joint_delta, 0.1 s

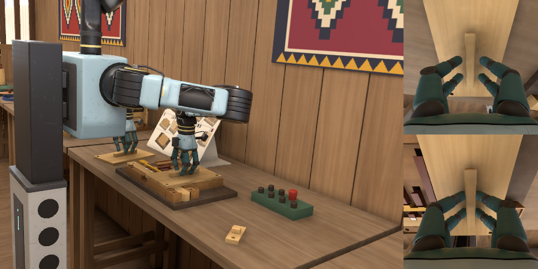R joints 83 34 -100 117 -102 80 -5, 368 -67 872, 0 0 -100, 0 -100 0, 11, tips 19 -14 130, 19 14 130, -19 14 130, -19 -13 130. L joints 84 87 -106 118 -102 70 -44, 364 378 841, 0 0 -100, 22 -98 0, 29, tips 19 23 131, 19 -22 131, -19 -23 131, -19 23 132. Torso joints 696. Base. Camera -431 -1203 1313, 59 78 -22, 80 -59 6

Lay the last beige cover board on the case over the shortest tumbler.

R497493498490502501497489t500526485i500460470m500459468r500540471 L486491492490489479504499t500500500i500500500m500500500r500500500 B500500500
